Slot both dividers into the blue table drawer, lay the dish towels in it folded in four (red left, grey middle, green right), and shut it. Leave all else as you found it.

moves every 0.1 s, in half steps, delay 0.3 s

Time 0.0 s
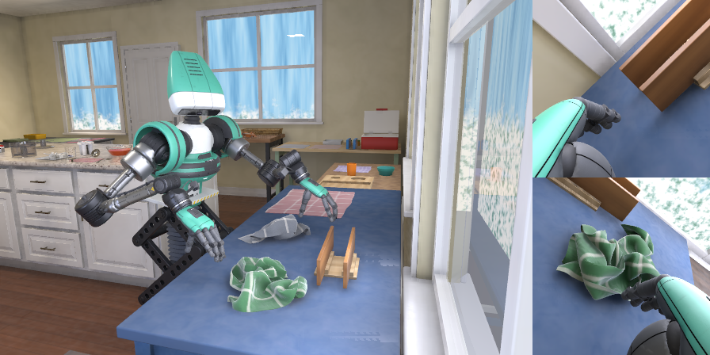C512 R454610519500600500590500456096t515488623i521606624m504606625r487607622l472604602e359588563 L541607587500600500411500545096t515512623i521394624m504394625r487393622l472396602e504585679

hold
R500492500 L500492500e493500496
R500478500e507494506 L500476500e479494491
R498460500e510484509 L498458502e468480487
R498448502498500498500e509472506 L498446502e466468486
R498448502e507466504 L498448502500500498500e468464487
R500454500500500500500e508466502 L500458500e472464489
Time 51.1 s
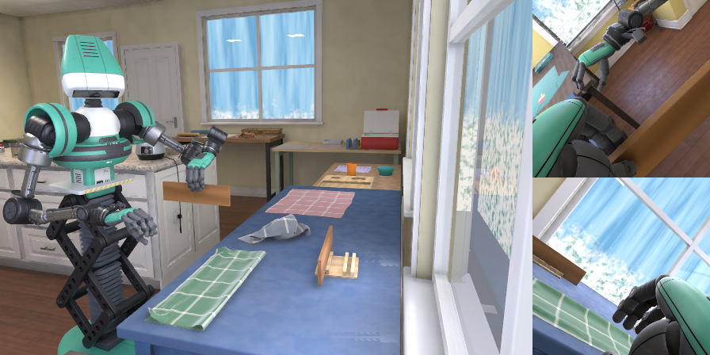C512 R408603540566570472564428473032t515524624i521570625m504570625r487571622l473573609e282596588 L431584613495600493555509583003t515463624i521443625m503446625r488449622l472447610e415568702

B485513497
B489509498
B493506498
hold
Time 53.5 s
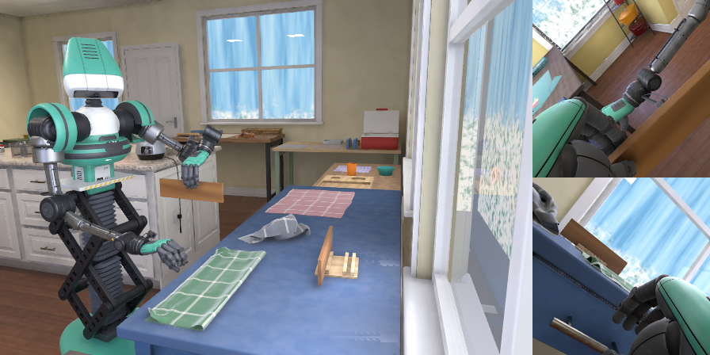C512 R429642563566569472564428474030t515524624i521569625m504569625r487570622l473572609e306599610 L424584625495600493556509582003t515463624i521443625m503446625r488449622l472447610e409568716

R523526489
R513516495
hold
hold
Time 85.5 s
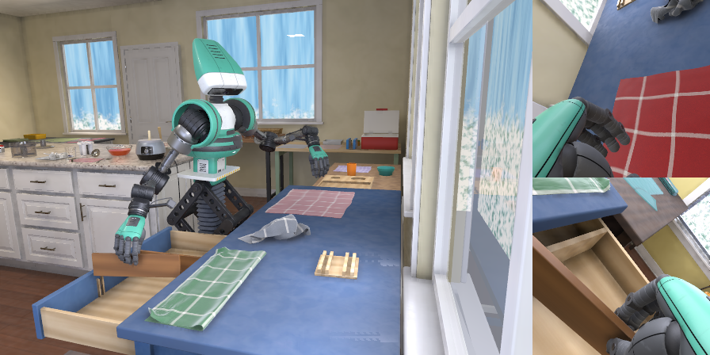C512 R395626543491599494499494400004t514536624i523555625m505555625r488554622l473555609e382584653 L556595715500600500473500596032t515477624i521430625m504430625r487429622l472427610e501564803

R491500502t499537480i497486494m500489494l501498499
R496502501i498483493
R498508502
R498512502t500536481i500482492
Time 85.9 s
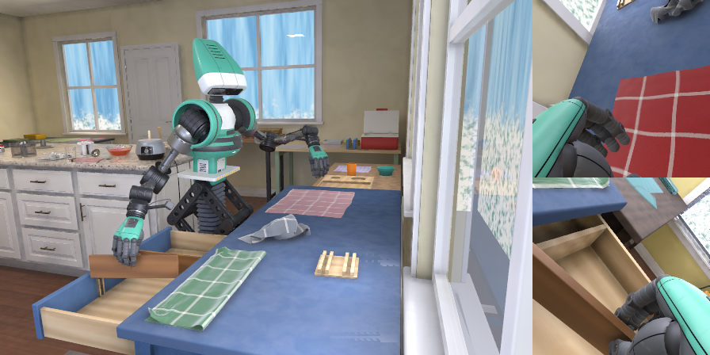C512 R393627544491599494499494400004t512537624i521557624m505556625r488554622l472554609e382584654 L556595715500600500473500596032t515477624i521430625m504430625r487429622l472427610e501564803

R498512502
R498510500
Rt502537480i495488494
R500500500
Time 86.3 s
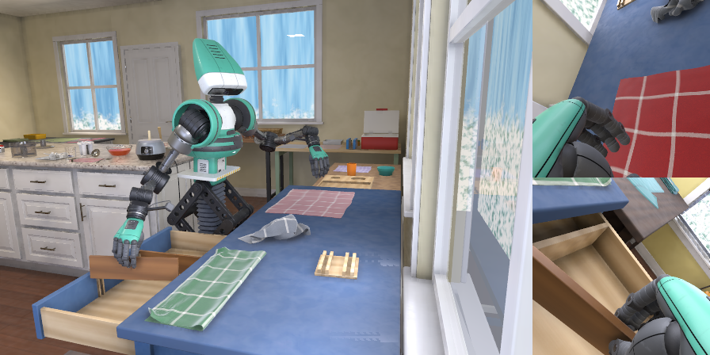C512 R393629544491599494499494400004t512537624i524556625m504555625r488554622l473554609e382584655 L556595715500600500473500596032t515477624i521430625m504430625r487429622l472427610e501564803

hold
Rt503537481i497484493r501492496l500499500
R500498502
R502486500
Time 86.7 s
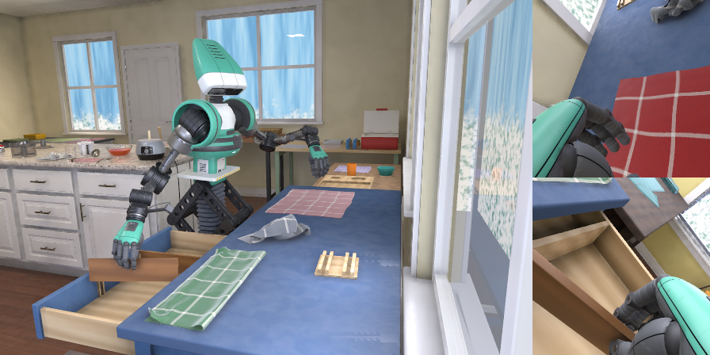C512 R393630544491599494499494400004t512537624i522556624m504556625r488555622l473554609e383585655 L556595715500600500473500596032t515477624i521430625m504430625r487429622l472427610e501564803

R507476497500502500500t504536481i500483492
R512472494504514499500
R512474492511528498500
R512476491515534499500t504537480i497485493r500494497
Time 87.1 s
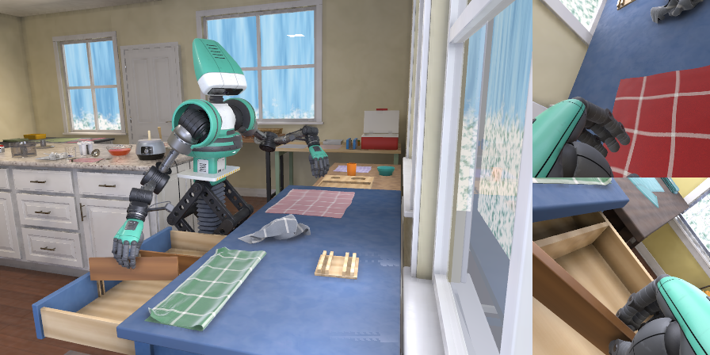C512 R393629544491599494499494400004t512537624i520557624m504556625r488554622l472554609e382584655 L556595715500600500473500596032t515477624i521430625m504430625r487429622l472427610e501564803

R512478492512532501500
R507486495508520502500
R502494498504508501500t505536481i498483493r501494497
hold
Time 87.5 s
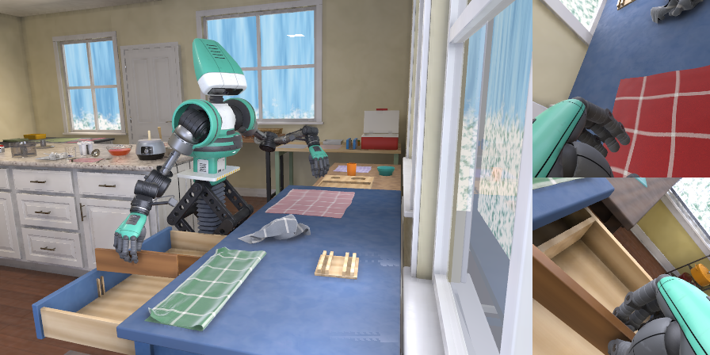C512 R396623543491600504479502402004t513537624i523557624m504555625r488554621l473554609e385587648 L556595715500600500473500596032t515477624i521430625m504430625r487429622l472427610e501564803

hold
R502500502496490499500
R503504505492484498500
R501514506494488499500
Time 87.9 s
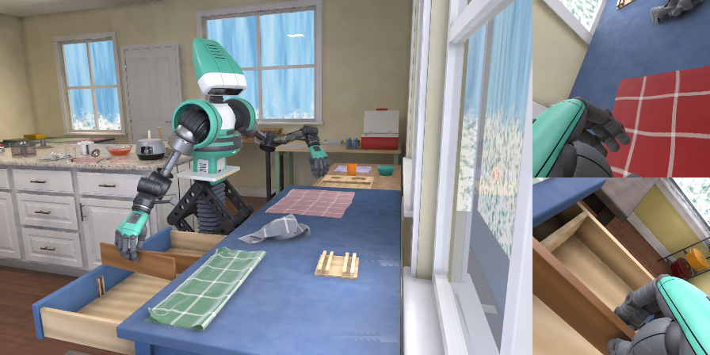C512 R396622543491599507473504404004t514537624i523557625m504555625r488554621l473553609e387588644 L556595715500600500473500596032t515477624i521430625m504430625r487429622l472427610e501564803

R499522504t505536480
R496518501
R494510501
R491502502
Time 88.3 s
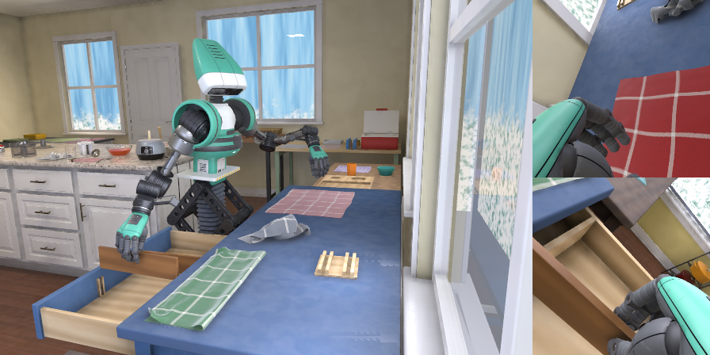C512 R397625543491600503481501402004t514537624i524557625m504555625r488554621l473553609e386588648 L556595715500600500473500596032t515477624i521430625m504430625r487429622l472427610e501564803

R489500504t506536481i496482492
R491500504
R495504503
R500506502i500479490r500497499
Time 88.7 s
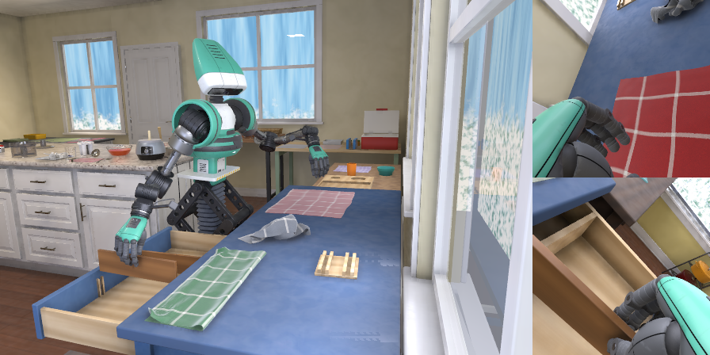C512 R395627543492600502481501402004t514538624i524557625m504555625r488553621l473553609e386588649 L556595715500600500473500596032t515477624i521430625m504430625r487429622l472427610e501564803

R502510500e497496503
R502510498i502477489e498498502
R500508498t503534482i504476489m500490495
hold
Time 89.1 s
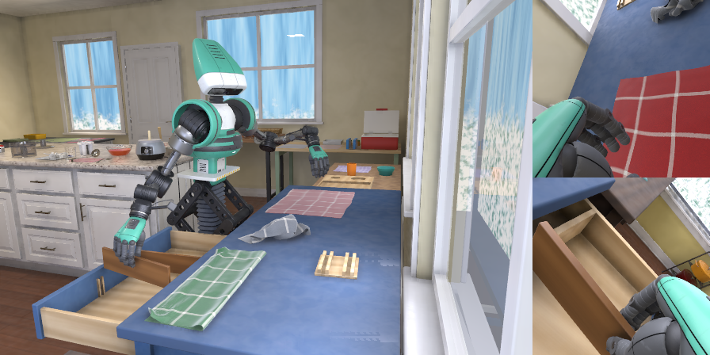C512 R394628544492600503481501402003t516539624i516558625m504555625r488551620l473553609e386588650 L556595715500600500473500596032t515477624i521430625m504430625r487429622l472427610e501564803

R500500500
Rt501534482i501477489m501492496r500498500
hold
hold
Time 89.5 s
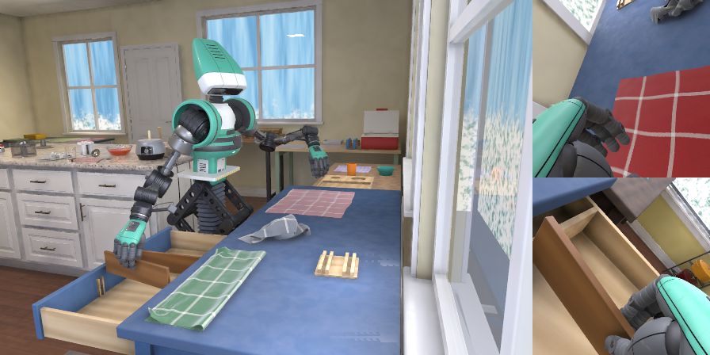C512 R394630544492600502481501402003t518539624i519559625m503554624r488550620l473553609e386587650 L556595715500600500473500596032t515477624i521430625m504430625r487429622l472427610e501564803

R500492500
R500486500t500534482
R500484500
R502486500
R500490500
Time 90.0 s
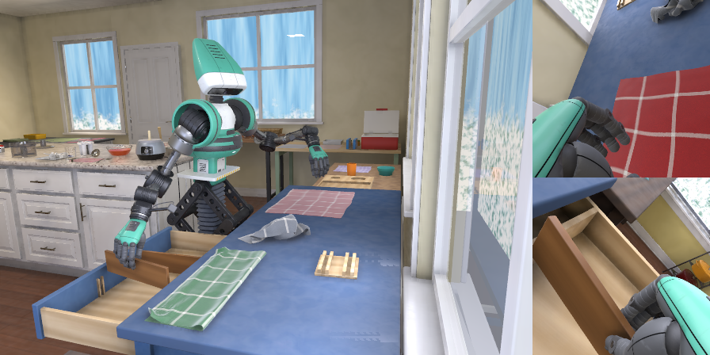C512 R394629544492600502481501402002t518539624i518559625m503554624r488549620l473553609e386587650 L556595715500600500473500596032t515477624i521430625m504430625r487429622l472427610e501564803

Rt499534482i502476488
hold
hold
R500496500500490502500t498534482i501477489
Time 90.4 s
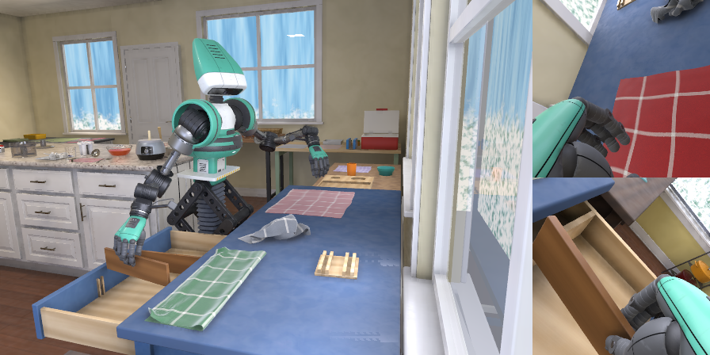C512 R394627544492600502481501402003t518539624i518559625m503554624r487550620l473553609e385587650 L556595715500600500473500596032t515477624i521430625m504430625r487429622l472427610e501564803

R500494500501482506500
R500492500501480506500
R500494502501480506500t497534482i499479491r501495498
R500494500501478506500
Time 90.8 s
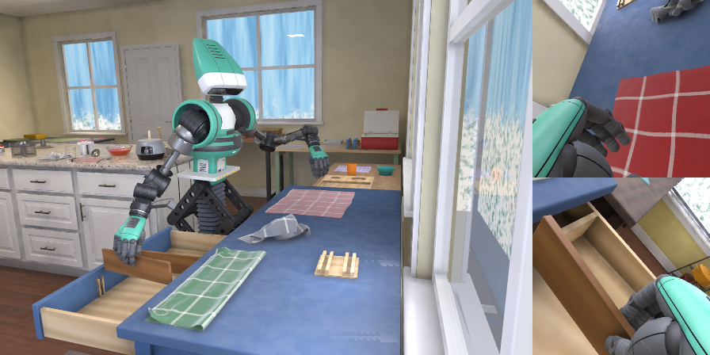C512 R394626544490599502485501401003t517539624i520558625m503554625r487551621l473553609e385587650 L556595715500600500473500596032t515477624i521430625m504430625r487429622l472427610e501564803

R500494500503480507500
R500500500503488507500
R502506500503496507500
R504508499501500506500
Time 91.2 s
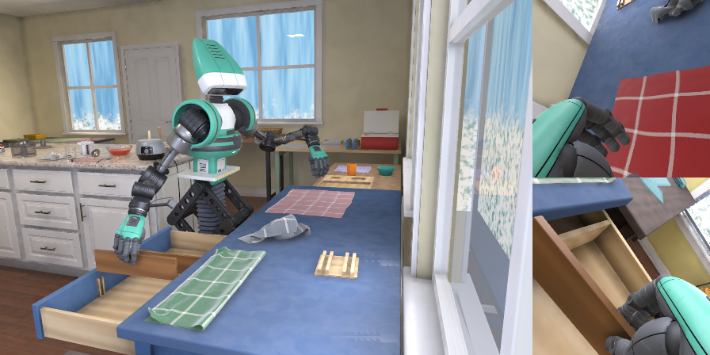C512 R394625544484599501502501400003t517538624i521558625m503555625r487551621l473553609e380583650 L556595715500600500473500596032t515477624i521430625m504430625r487429622l472427610e501564803

R504506499501500504500
R504504499502500502500t496533482i499480490m502492496r501494497
R504502499
R504500499i497482492
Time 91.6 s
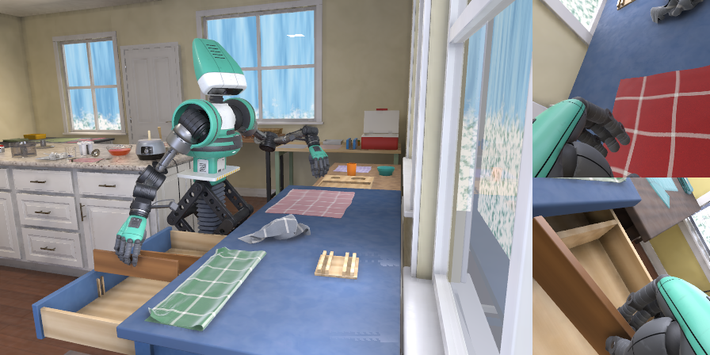C512 R394627544480598502504502400003t517538624i521558625m503555625r487551621l473553609e380583649 L556595715500600500473500596032t515477624i521430625m504430625r487429622l472427610e501564803

R504500499t498537481i492494498r502491495
R502502498499500496500
R498506502497500493500t501536482i495488495r502489494
R493508503496500491500t501533483i497479490m500490495r502491495
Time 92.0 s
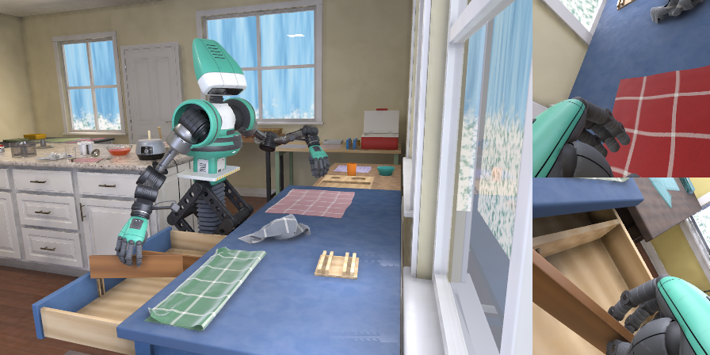C512 R395627543479598502504503400004t514536624i527555624m504555625r487554622l473554609e380583648 L556595715500600500473500596032t515477624i521430625m504430625r487429622l472427610e501564803

R493510503496500491500
R494510501498500491500i498477490r502492496
R494510501497502493500
R496506501497502495500
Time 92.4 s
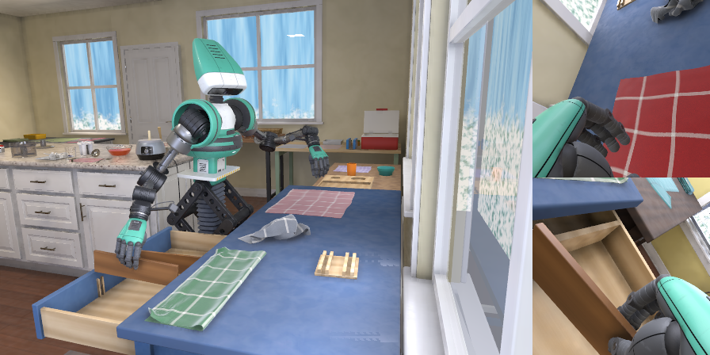C512 R395629543485599500504501400004t514539624i521560625m504556625r487552620l473553609e381583650 L556595715500600500473500596032t515477624i521430625m504430625r487429622l472427610e501564803

Rt501536482i494486494m501493497r501493496
Rt502537481i492489495m501494498
hold
R500498500t504536481i496484492m500493496
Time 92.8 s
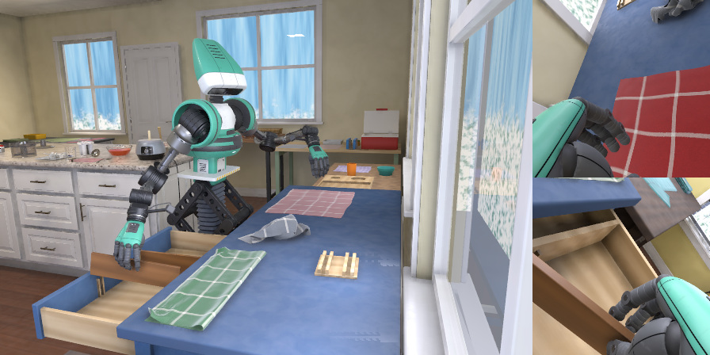C512 R394631544488599499503499400004t514535624i527556625m504554624r488552620l473553609e381584652 L556595715500600500473500596032t515477624i521430625m504430625r487429622l472427610e501564803

R500494500501500496500t503535482i498480490m500491495r501494497
R500488498503502495500
R499486496504504493500i500478490m501492496
R499486496504504493500i503477490
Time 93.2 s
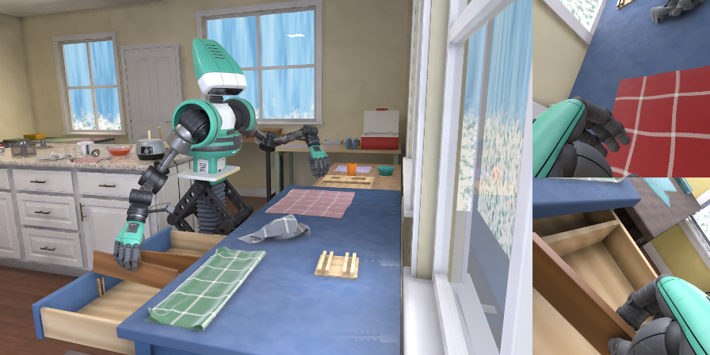C512 R394631544489599499504499400004t514538624i521559625m503555625r487551620l473553609e381584652 L556595715500600500473500596032t515477624i521430625m504430625r487429622l472427610e501564803

R499486496502504492500
R498486498501504494500
R498488498501508494500
R500490498500512492500
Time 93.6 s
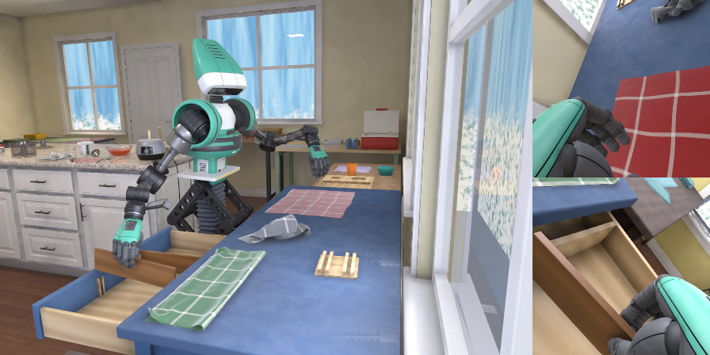C512 R394628543494600501501502400004t514538624i517558624m503555625r488550619l473553609e380583650 L556595715500600500473500596032t515477624i521430625m504430625r487429622l472427610e501564803

R500490500498514491500
R500492500497514493500
R502494500499512496500
R502498500499510496500
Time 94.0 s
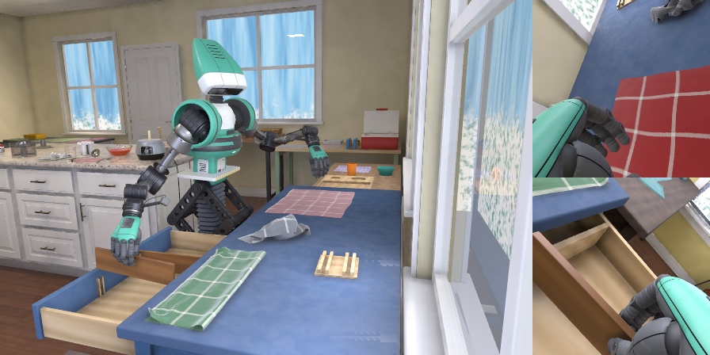C512 R394626542500600502494502400004t514538624i517558625m503555625r488551619l473553609e381584649 L556595715500600500473500596032t515477624i521430625m504430625r487429622l472427610e501564803

R500502500499510496500
R500502500498510498500
R500502500500508498500
R500502500
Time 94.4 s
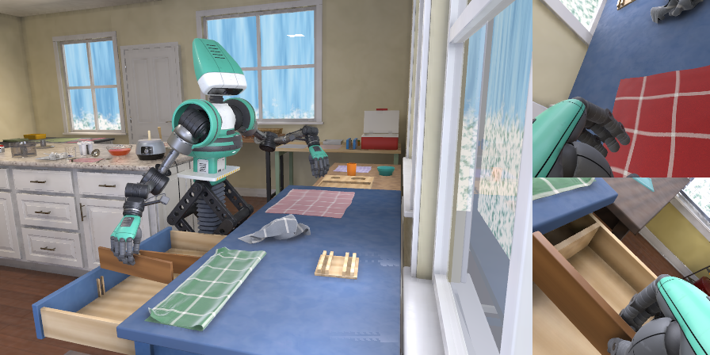C512 R395625542504600501486501401004t514538624i517558625m503555625r488551619l473553609e383585650 L556595715500600500473500596032t515477624i521430625m504430625r487429622l472427610e501564803

R498500500500502500500
hold
hold
R500500502500490500500
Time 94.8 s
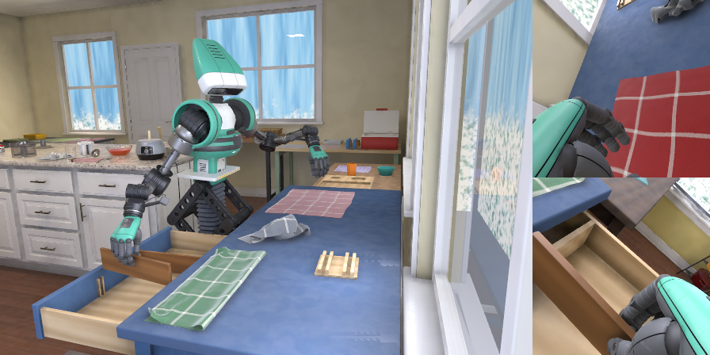C512 R394626542505600501481502402004t514538624i517558625m503555625r488551619l473553609e384586650 L556595715500600500473500596032t515477624i521430625m504430625r487429622l472427610e501564803

R499500504500480500500
R497500503500476500500
R498500502500476500500
R496502501
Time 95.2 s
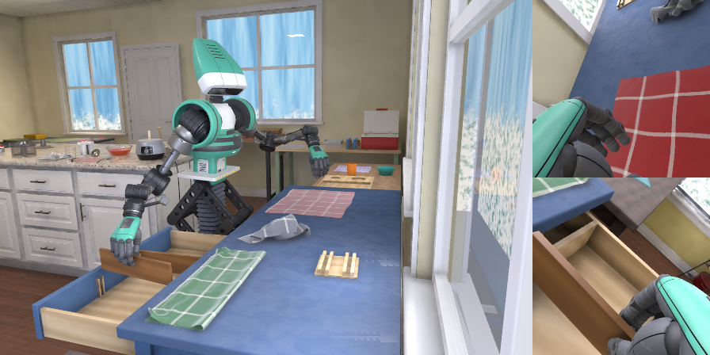C512 R394626543505600501486502401004t514538624i517558625m503555625r488551619l473553609e384586650 L556595715500600500473500596032t515477624i521430625m504430625r487429622l472427610e501564803

R495506503500494500500
R497510503
R498516502
R496518501500502500500
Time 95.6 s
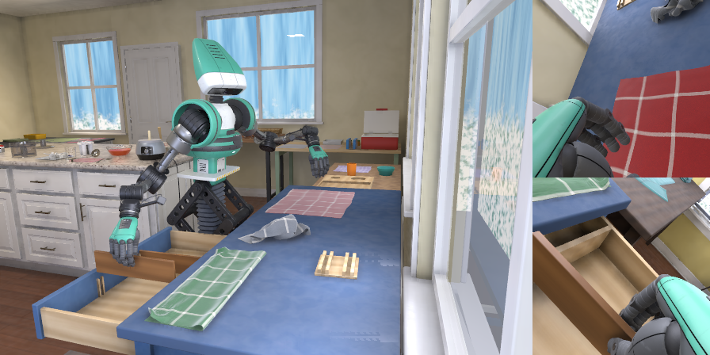C512 R394627543505600501499501400004t514538624i517558625m503555625r488550619l473553609e380583650 L556595715500600500473500596032t515477624i521430625m504430625r487429622l472427610e501564803

R496518501
R498512502
hold
hold
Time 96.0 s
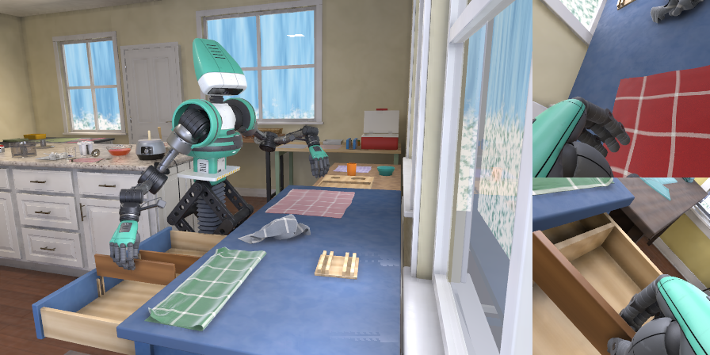C512 R394630543505600501499501400004t514538624i517558625m503555625r488550619l473553609e381583651 L556595715500600500473500596032t515477624i521430625m504430625r487429622l472427610e501564803

hold
R498506500
R498512500
R500518500
R500524500
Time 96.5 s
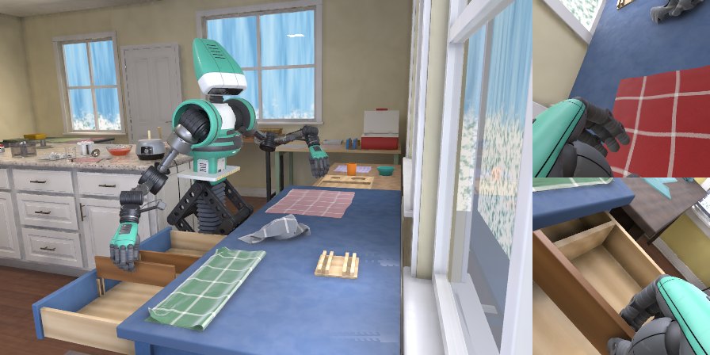C512 R394632543505600501499501400004t514538624i517558625m503555625r488550619l473553609e381584651 L556595715500600500473500596032t515477624i521430625m504430625r487429622l472427610e501564803

R500534500
R500542500
R500548500
R500546500
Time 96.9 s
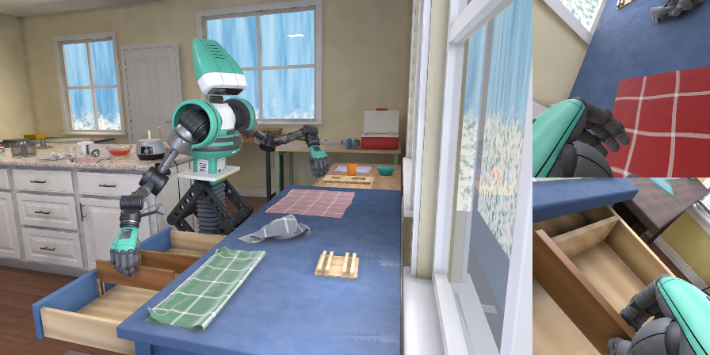C512 R394637543505600501499501400004t515538624i517558625m503555625r488550619l473553609e383585651 L556595715500600500473500596032t515477624i521430625m504430625r487429622l472427610e501564803

R498538500
R498526498
R500512498m501494497r501497499
hold
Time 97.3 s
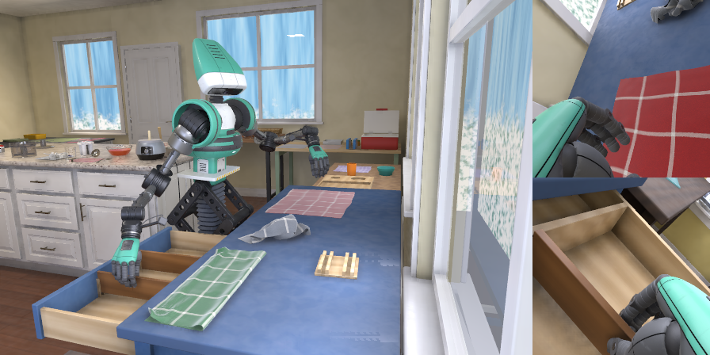C512 R394646543505600502499502400004t515538624i517558625m503554625r488550619l473553609e384586650 L556595715500600500473500596032t515477624i521430625m504430625r487429622l472427610e501564803

hold
R500502498t501527488i503482492m500495498r500498499
Rt500510497i501494498m500498499r500499499
R500502498t500499500i499500500m500501500r500501500l500501500
Ri497501500m500502500r500502500l500502500
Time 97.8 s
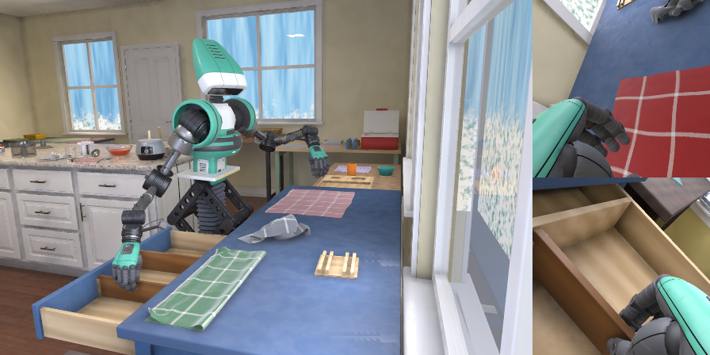C512 R394648543505600501499501400004t515537624i517558625m504554625r488550619l473553609e385587650 L556595715500600500473500596032t515477624i521430625m504430625r487429622l472427610e501564803

Rt499499499i499502500m500503500r500503500l500503500
Rt499499499i499503500m500503500r500503500l500503500
Rt499494499i499506499m500507500r500508501l500507500
Rt499488500i501512500m500512501r500514502l500514500
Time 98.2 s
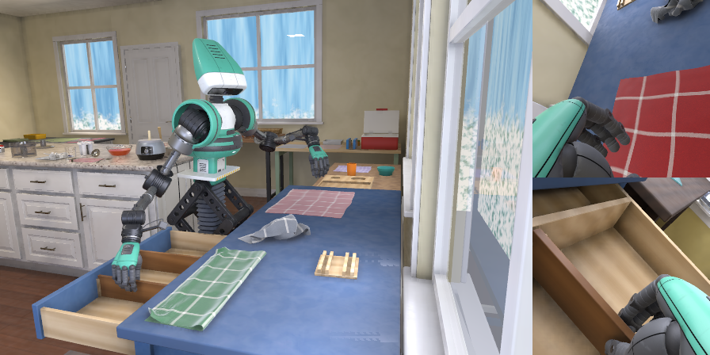C512 R394648543505600501499501400008t516535625i518559625m503556624r488551619l473554609e385587650 L556595715500600500473500596032t515477624i521430625m504430625r487429622l472427610e501564803

Rt500484500i502516500m500515500r499519502l500515501
Rt500483501i503518501m501516501r500520502l499518501
Rt500483500i502518500m501517500r500521501l499520500
Rt500484500i502517500m501518500r500515501l500519498
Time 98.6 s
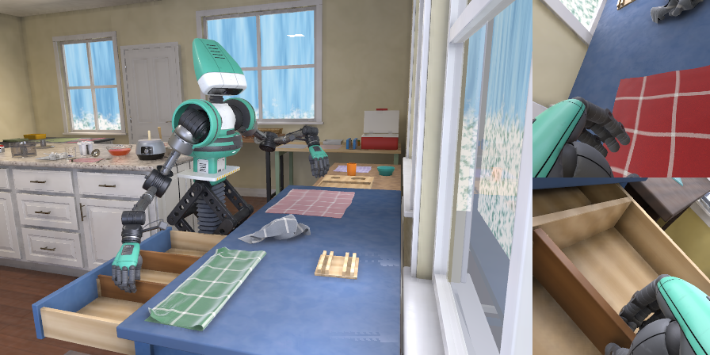C512 R394648543505600501499501400020t515529624i517565624m503563625r488559620l473562609e385587650 L556595715500600500473500596032t515477624i521430625m504430625r487429622l472427610e501564803

Ri501510500r500513500
Ri501503500
hold
Ri500498500
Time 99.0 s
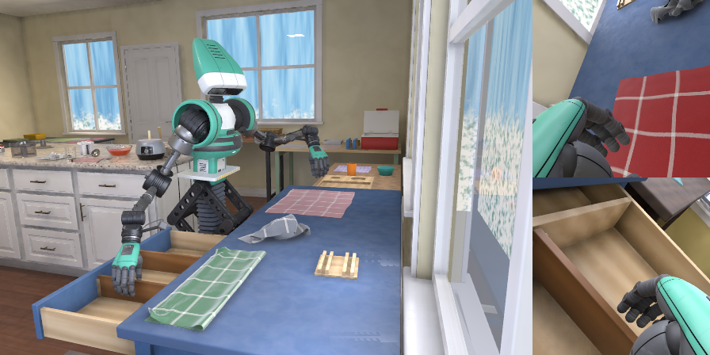C512 R394648543505600501499501400062t515509624i520588625m504584625r488584622l472587609e385587650 L556595715500600500473500596032t515477624i521430625m504430625r487429622l472427610e501564803

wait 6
R500498500
R500484500
R500466500
R500452500
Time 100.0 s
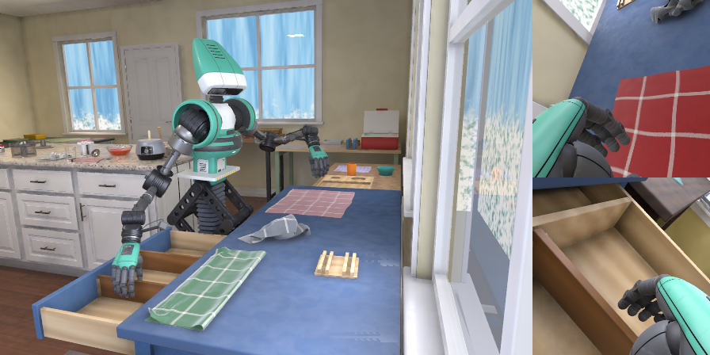C512 R394648543505600501499501400073t515503624i521590625m504590625r488591622l473592608e385587650 L556595715500600500473500596032t515477624i521430625m504430625r487429622l472427610e501564803

R504444499
R508432494
R515422489
R528416484502502502500
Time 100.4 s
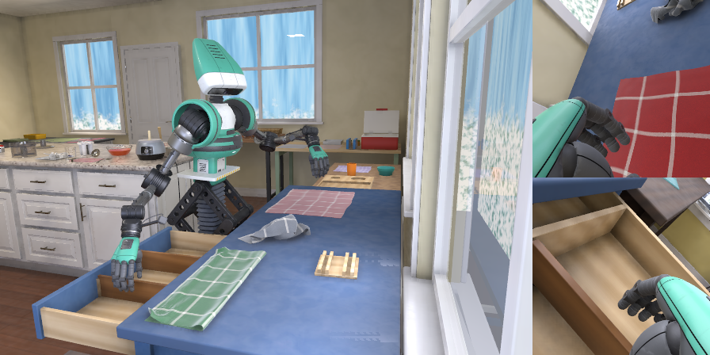C512 R394641543505600501499501400073t515503624i521590625m504590625r488591622l473592608e383585651 L556595715500600500473500596032t515477624i521430625m504430625r487429622l472427610e501564803

R542414477501504504500
R562424471501510513500
R578438464501516523500
R587450458502520527500
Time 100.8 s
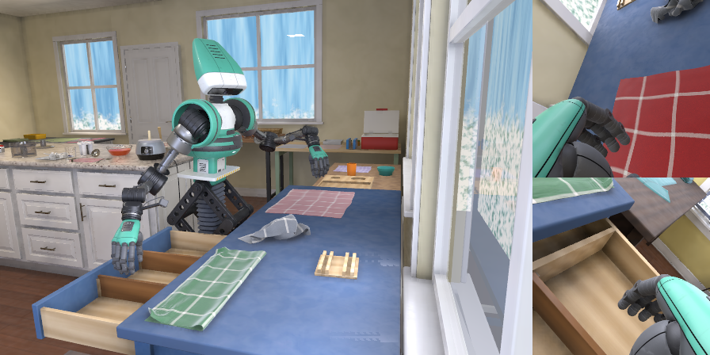C512 R397626541504600501498501400073t515503624i521590625m504590625r488591622l473592608e381584648 L556595715500600500473500596032t515477624i521430625m504430625r487429622l472427610e501564803

R592458455501520525500
R592470455499516512500e542494405
R592484455498510498500e544496422
R590496455496508491500e551500436
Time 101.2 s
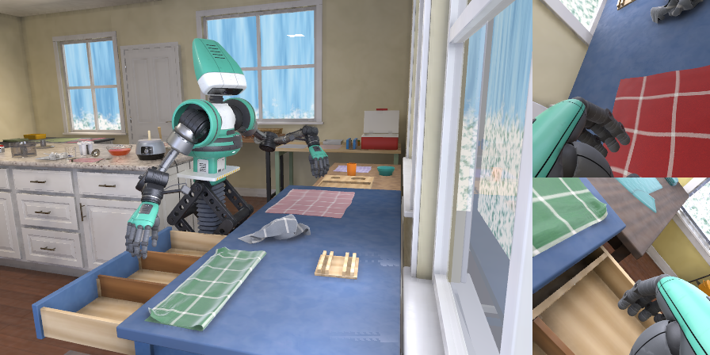C512 R412612534490599502487501401073t515503624i521590625m504590625r488591622l473592608e385585632 L556595715500600500473500596032t515477624i521430625m504430625r487429622l472427610e501564803

R593502453496508489500e558500443
R595502452494508488500e559496446
R593502453494506488500
R585504458496506489500
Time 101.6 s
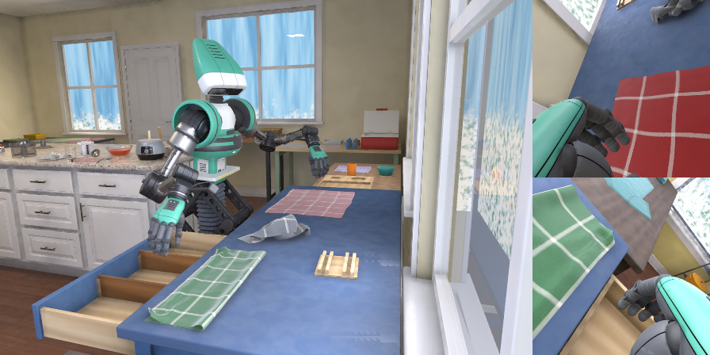C512 R431608524488599502478499403073t515503624i521590625m504590625r488591622l473592608e395584614 L556595715500600500473500596032t515477624i521430625m504430625r487429622l472427610e501565803

R579502460496506489500
R560502471496504491500
R539500482497502495500
R518500492498502498500
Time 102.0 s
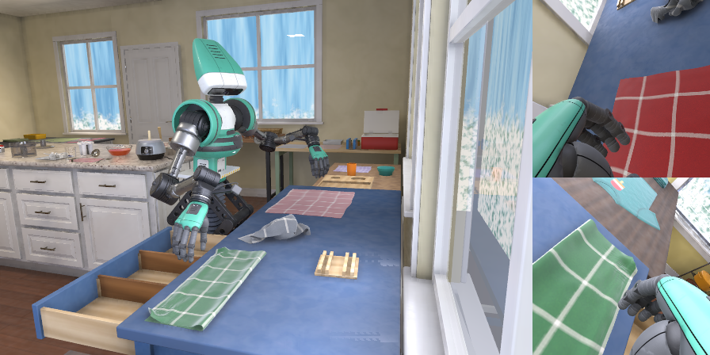C512 R451608514495600500472499404073t515503624i521590625m504590625r488591622l473592608e408583603 L556595715500600500473500596032t515477624i521430625m504430625r487429622l472427610e501564803

hold
hold
hold
hold
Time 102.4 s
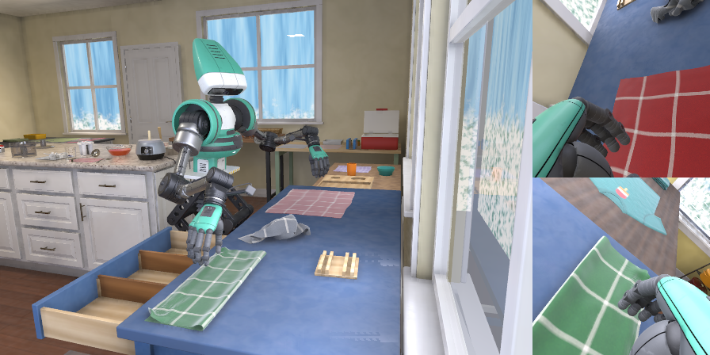C512 R461608510499600499470498405073t515503624i521590625m504590625r488591622l473592608e416581599 L556595715500600500473500596032t515477624i521430625m504430625r487429622l472427610e501564803

Rl500498501
Rt500499501i501502501r500499500
Rt500494501i501508501m500505501r500483496l501491502
Rt500489500i502511500m501511501r501458480l503471498
Rt500487498i502509499m502514500r502452455l507450477
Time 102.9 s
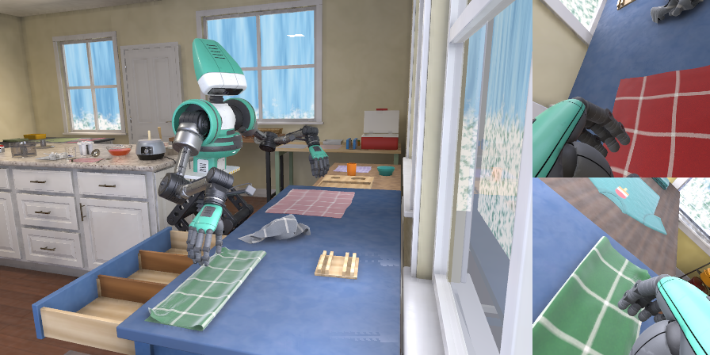C512 R461608510500600498470498405073t515503624i521590625m504590625r488591622l473592608e416581599 L556595715500600500473500596032t515477624i521430625m504430625r487429622l472427610e501564803

Ri502508498m502511499r502469451l505458457
Rr501489469l502480457
Rl500499474
Rr500500498l500500492
